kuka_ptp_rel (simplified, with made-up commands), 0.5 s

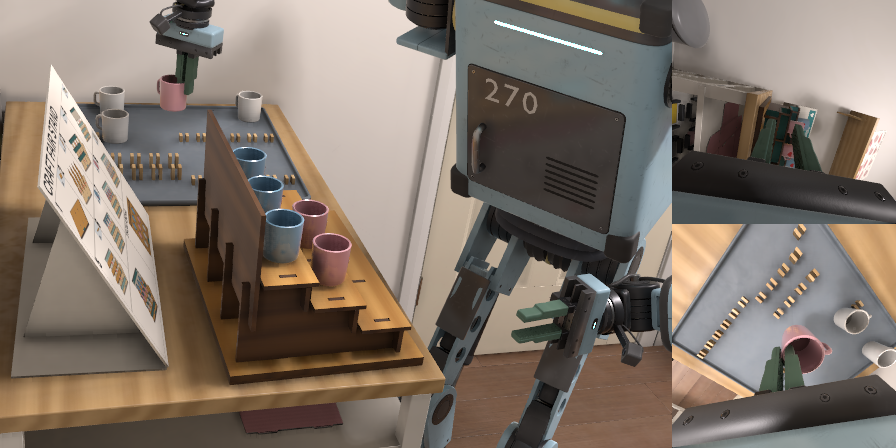R joints 98 114 -90 109 88 -78 -25, 236 -636 157, 1 -5 -100, 35 -94 5, 5. L joints 59 49 -122 124 -80 -80 25, 308 138 58, 90 -43 1, -1 0 100, 24. Torso joints 463. Base. Camera 1331 519 724, -72 -51 -46, -62 77 12

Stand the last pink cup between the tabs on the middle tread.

R: PTP_REL {A1 1.13, A2 -5.41, A3 3.90, A4 16.98, A5 -1.77, A6 -5.68, A7 32.24}
R: GRIP(0.0)
L: PTP_REL {A1 0.06, A2 0.08, A3 0.00, A4 0.14, A5 -0.06, A6 -0.01, A7 -0.08}
